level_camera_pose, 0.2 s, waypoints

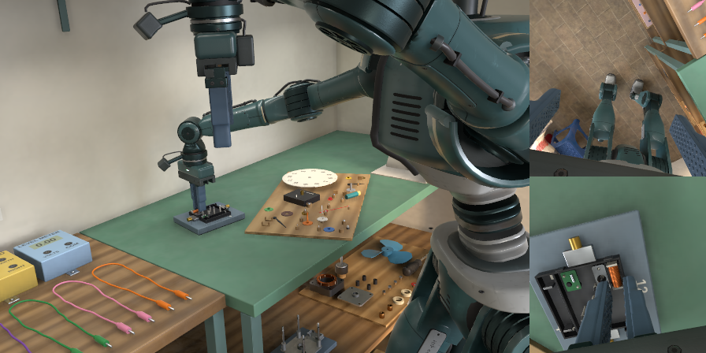R -206 531 1362, 0 100 0, -63 0 78, 13. L -62 161 694, 0 100 0, -3 0 100, 110. Base. Camera 571, -2 32 95, 100 5 0
R449633590500600500437500578013 L484540424500600500497500600110 B500500500

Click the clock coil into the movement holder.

R448631590500600500437500578010
